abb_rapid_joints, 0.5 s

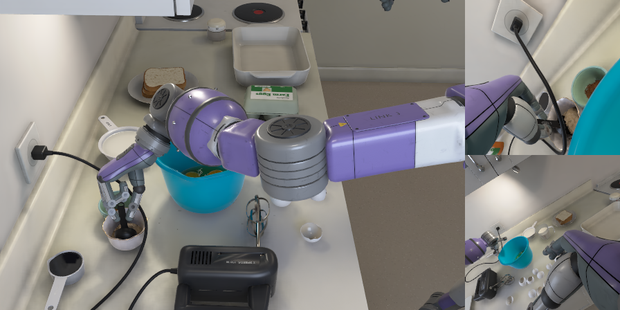R joints 78 63 -25 135 -76 73 -93, 324 -81 1284, -27 78 -57, 96 15 -24, 96, tips 15 -12 123, 21 106 124, 4 106 125, -13 107 122. L joints 93 56 -91 69 -139 84 -115, 519 533 996, -31 30 -90, -61 -79 -5, 0, tips 15 -36 124, 16 -59 125, 6 -43 66, -10 -43 56. Torso joints 504. Camera -75 879 1659, 53 -57 -62, -73 -68 0
T_ROB_R: MoveAbsJ [77.7,63.1,-25.2,135.5,-76.1,73.3,-92.7], vmax, fine, tool0;
T_ROB_R: g_MoveTo 96.0;
T_ROB_R: Set_thumb [14.9,-12.0,123.1];
T_ROB_R: Set_index [21.1,105.6,124.2];
T_ROB_R: Set_middle [3.9,106.3,125.3];
T_ROB_R: Set_ring [-12.6,106.7,121.6];
T_ROB_L: MoveAbsJ [93.3,56.2,-90.7,69.2,-139.4,84.5,-114.7], vmax, fine, tool0;
T_ROB_L: g_MoveTo 0.0;
T_ROB_L: Set_thumb [15.0,-36.4,123.9];
T_ROB_L: Set_index [15.7,-59.1,124.9];
T_ROB_L: Set_middle [5.9,-42.6,65.9];
T_ROB_L: Set_ring [-10.1,-42.7,55.7];
Set_torso [504.3];

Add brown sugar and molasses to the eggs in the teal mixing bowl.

T_ROB_R: MoveAbsJ [77.7,63.1,-25.2,135.5,-76.1,73.3,-92.6], vmax, fine, tool0;
T_ROB_L: MoveAbsJ [89.1,69.5,-85.5,80.3,-134.0,69.7,-106.4], vmax, fine, tool0;
T_ROB_L: Set_thumb [16.2,-49.2,119.1];
T_ROB_L: Set_index [17.9,-46.7,120.3];
T_ROB_L: Set_middle [5.8,-43.4,65.3];
T_ROB_L: Set_ring [-10.1,-42.7,55.6];
